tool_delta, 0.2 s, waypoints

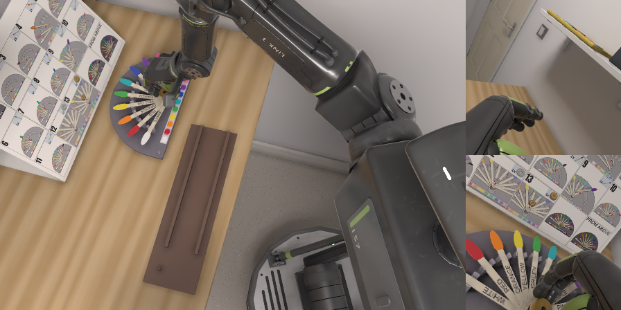R -177 970 554, 1 100 0, -91 1 42, 29, tips 15 25 124, 24 68 125, 6 70 126, -11 43 56, -22 42 51. L -167 623 -102, -80 35 48, 51 -3 86, 96, tips 15 12 123, 21 -106 124, 4 -106 125, -13 -107 122, -28 -104 102. Base. Camera 1035, -1 93 37, 100 1 0

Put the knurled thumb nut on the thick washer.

R500501500500500499501t500500500i500500500m500499500r500500503l501499503 L500500500500500500500 B500500500
